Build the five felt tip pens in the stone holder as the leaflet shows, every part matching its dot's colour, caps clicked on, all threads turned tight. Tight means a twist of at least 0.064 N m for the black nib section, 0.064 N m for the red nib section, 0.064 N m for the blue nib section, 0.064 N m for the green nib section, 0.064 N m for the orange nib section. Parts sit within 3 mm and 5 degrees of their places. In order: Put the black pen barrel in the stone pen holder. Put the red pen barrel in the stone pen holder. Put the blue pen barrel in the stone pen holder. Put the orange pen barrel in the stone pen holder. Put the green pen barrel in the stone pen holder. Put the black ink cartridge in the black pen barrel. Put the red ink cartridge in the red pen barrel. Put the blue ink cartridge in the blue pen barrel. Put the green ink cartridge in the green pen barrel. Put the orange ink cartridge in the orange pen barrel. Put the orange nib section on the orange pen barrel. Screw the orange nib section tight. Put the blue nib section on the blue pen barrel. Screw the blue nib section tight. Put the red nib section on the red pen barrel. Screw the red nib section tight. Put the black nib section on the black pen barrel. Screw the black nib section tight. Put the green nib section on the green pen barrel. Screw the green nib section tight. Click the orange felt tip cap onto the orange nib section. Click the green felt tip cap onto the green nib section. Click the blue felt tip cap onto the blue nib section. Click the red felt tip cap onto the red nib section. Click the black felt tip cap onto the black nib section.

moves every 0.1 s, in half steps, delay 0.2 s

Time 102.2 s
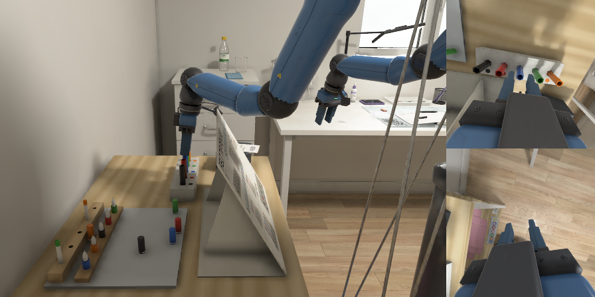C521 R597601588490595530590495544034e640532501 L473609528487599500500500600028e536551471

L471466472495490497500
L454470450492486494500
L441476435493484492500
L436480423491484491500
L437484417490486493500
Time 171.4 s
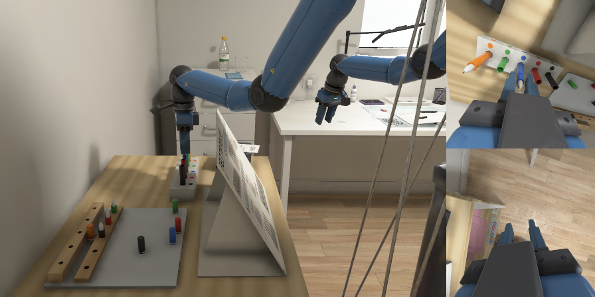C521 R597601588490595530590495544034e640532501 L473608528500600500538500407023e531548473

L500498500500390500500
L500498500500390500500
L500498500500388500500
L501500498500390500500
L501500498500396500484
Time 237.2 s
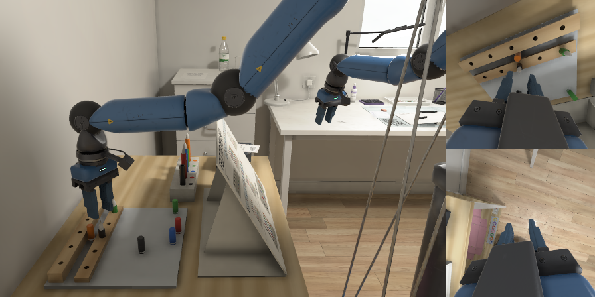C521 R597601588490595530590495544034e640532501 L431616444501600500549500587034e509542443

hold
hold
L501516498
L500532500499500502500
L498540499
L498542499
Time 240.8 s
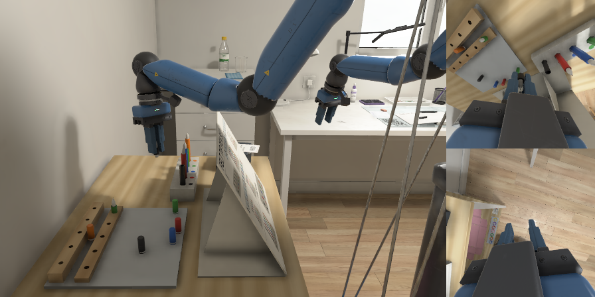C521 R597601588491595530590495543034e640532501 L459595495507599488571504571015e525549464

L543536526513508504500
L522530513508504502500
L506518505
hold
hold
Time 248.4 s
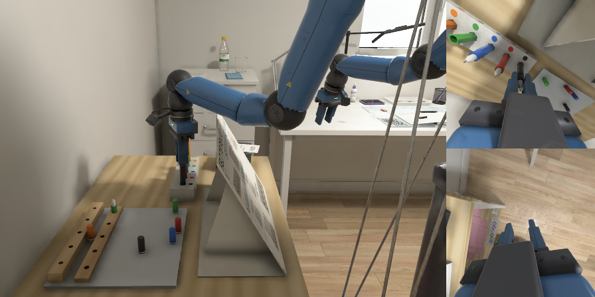C521 R597601588490595530590495544034e640532501 L473608505500600500517500401015e539555460

L502500501500566500508
hold
hold
hold
hold
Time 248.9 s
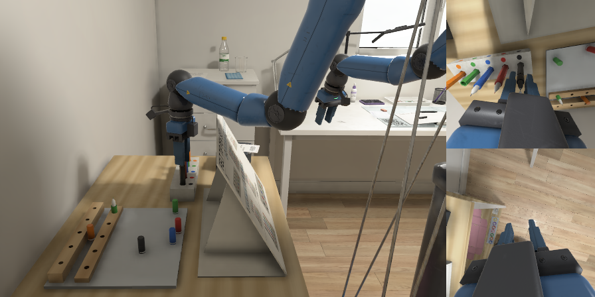C521 R597601588490595530590495543034e640532501 L473608505499600500466500406023e539555460

L500498500500492500500
L501498498500454500500
L500498500500412500500
L500500500500394500500
L500500500500392500500
L500500500500392500500
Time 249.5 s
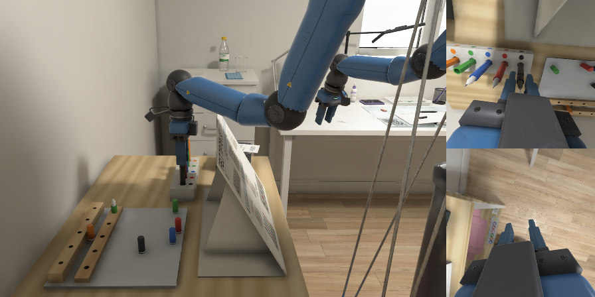C521 R597601588490595530590495544034e640532501 L473608505500600500511500401023e539555460

L500498500500390500500
L501498498500390500500
L501500498500390500500
L500500500500390500500
L500500500500390500500
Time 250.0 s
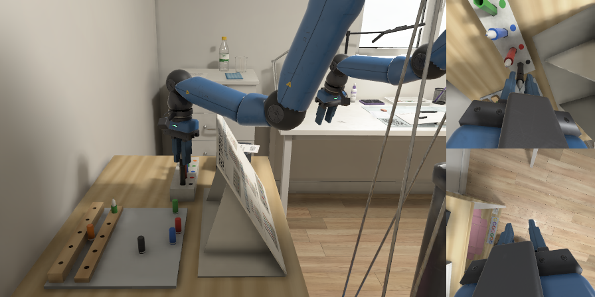C521 R597601588490595530590495544034e640532501 L473608505500600500587500451023e539555460

L500498500500392500500
L500500500500398500484
L500500500500426500500
L500498500500458500500
L500498500500482500500
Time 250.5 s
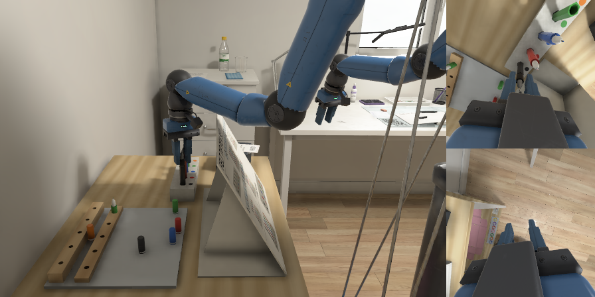C521 R597601588490595530590495544034e640532501 L473608505500600500587500549023e539555460

hold
hold
hold
hold
L501500498500548500500
L501500498500598500500
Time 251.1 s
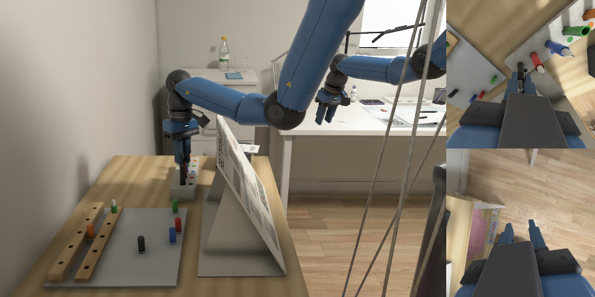C521 R597601588490595530590495544034e640532501 L473608505500600500576500565015e539555460

L500500500500614500500
L500500500500614500500
L500500500500614500500
L500500500500612500500
L500500500500614500500
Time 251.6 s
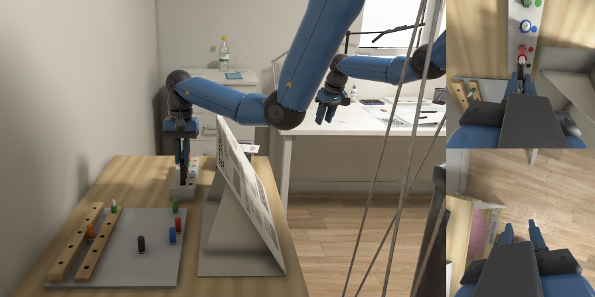C521 R597601588490595530590495544034e640532501 L473608505500600500598500480015e539555460

L500500500500614500500
L502500501501614498500
L502500501501614498500
L502500501501614498500
L503500499501606498510
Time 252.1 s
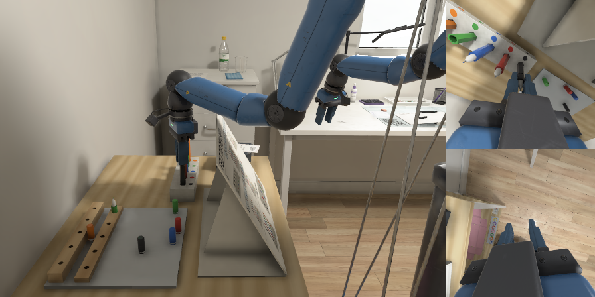C521 R597601588490595530590495544034e640532501 L473608505500600499517499401015e539555460

L503498499501566498508
hold
hold
L500498500500500500500
hold
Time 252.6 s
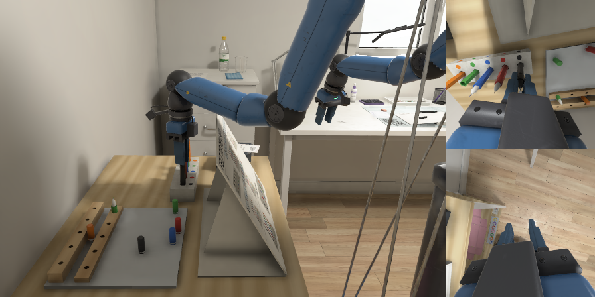C521 R597601588490595530590495544034e640532501 L473608505500600499466499406023e539555460

L500500500500492500500
L500500500502452501500
L500500500502412501500
L501500498500394500500
L501500498500392500500
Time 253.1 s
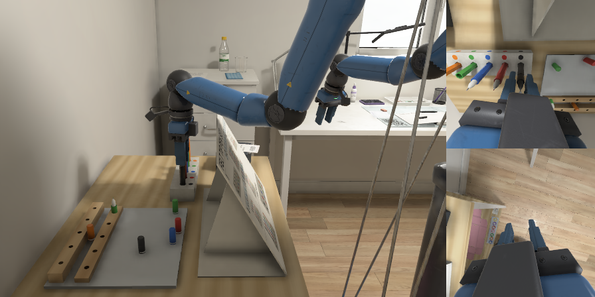C521 R597601588490595530590495544034e640532501 L473608505499600500501500400023e539555460

L500498500500392500500
L500498500500390500500
L500500500500390500500
L500500500500390500500
L500500500500392500500
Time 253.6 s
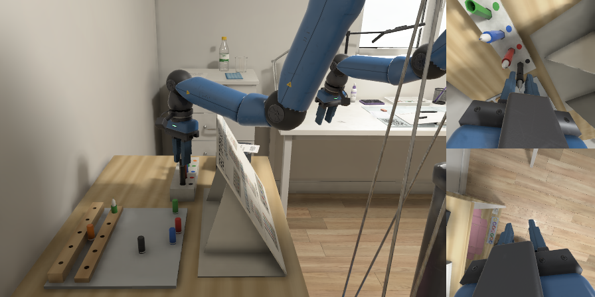C521 R597601588490595530590495544034e640532501 L473608505500600500587500451023e539555460

L500500500500392500500
L500498500500390500500
L500498500500396500484
L500498500500426500500
L501500498500460500500
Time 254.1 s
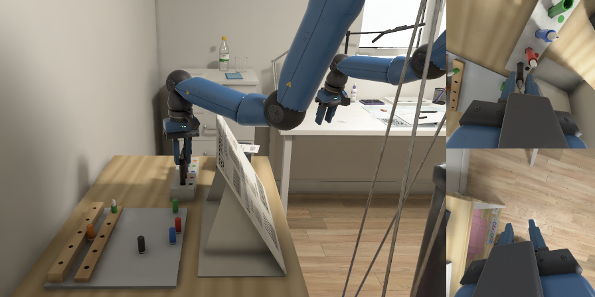C521 R597601588490595530590495544034e640532501 L473608505500600500587500550023e539555460

L501500498500482500500
hold
L500500500
hold
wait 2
L500500500500550500500
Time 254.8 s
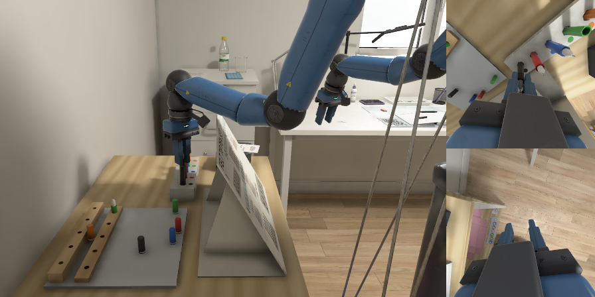C521 R597601588490595530590495544034e640532501 L473608505500600500576500565015e539555460

L500500500500598500500
L500500500500612500500
L500500500500612500500
L500500500500614500500
L500500500500614500500
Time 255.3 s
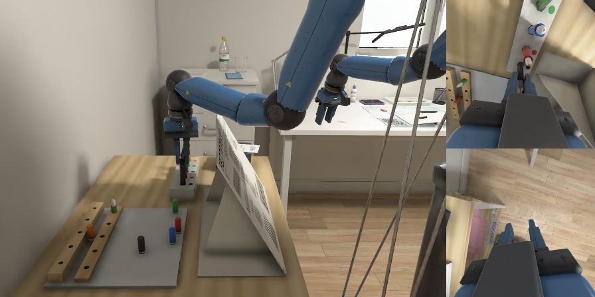C521 R597601588490595530590495544034e640532501 L473608505500600499600500491015e539555460

L500500500500614500500
L500500500501614498500
L500500500501614498500
L503500499501614498500
L503500499500612500500
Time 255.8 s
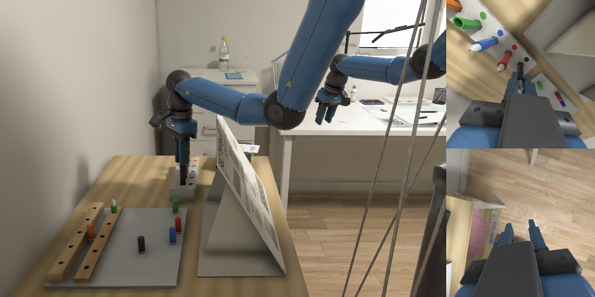C521 R597601588490595530590495544034e640532501 L473608505500600499547499412015e539555460

L502500501501606498510
L502500501501566498508
hold
hold
L500500500500492500500
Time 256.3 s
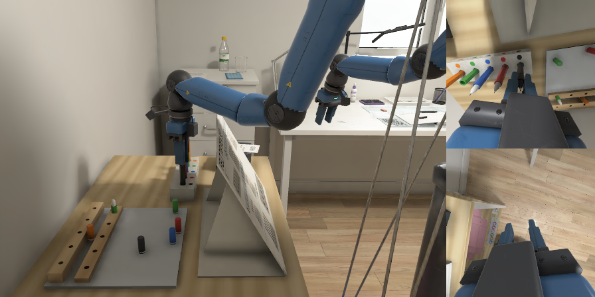C521 R597601588490595530590495544034e640532501 L473608505500600500467500406025e539555460

L499500497500454500500
L499498497500412500500
L500498500500394500500
L500498500500392500500
L500500500500392500500
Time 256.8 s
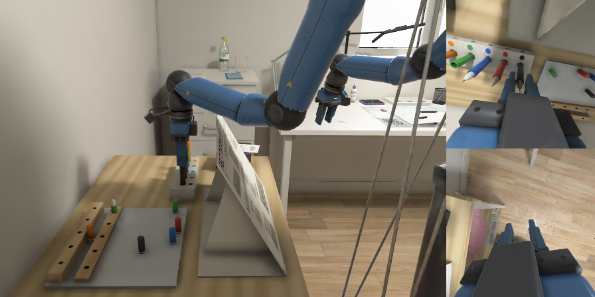C521 R597601588490595530590495544034e640532501 L473608505500600500522500402023e539555460

L500500500500390500500
L500500500500390500500
L500498500500390500500
L500498500500392500500
L500500500499392502500
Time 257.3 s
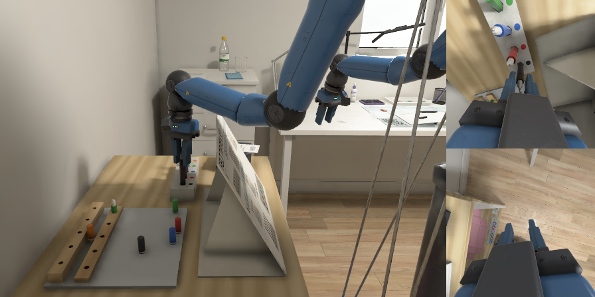C521 R597601588490595530590495544034e640532501 L473608505500600500592500460023e539555460

L500500500499390502500
L501500498500396500484
L501498498500426500500
L500498500500460500500
L500500500500484500500
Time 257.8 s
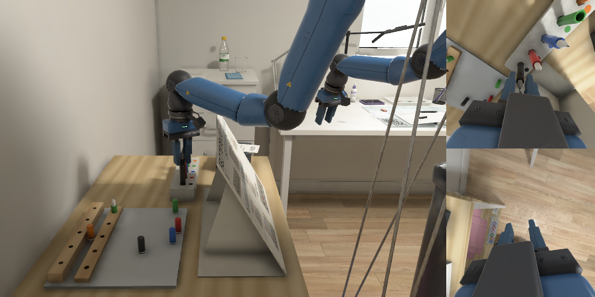C521 R597601588490595530590495544034e640532501 L473608505500600500583500555023e539555460

hold
hold
hold
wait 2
L500500500500548500500
L500500500500596500500
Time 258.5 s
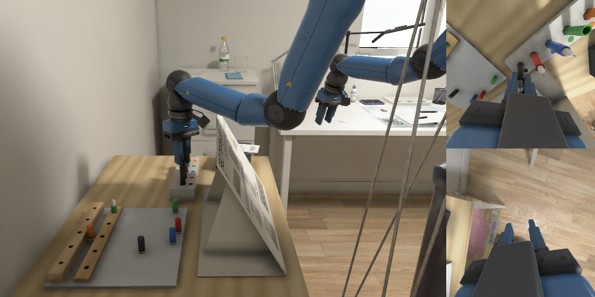C521 R597601588490595530590495544034e640532501 L473608505500600499576501565015e539555460

L500500500500612500500
L500500500500614500500
L500500500500614500500
L502500501501614498500
L502500501501614498500
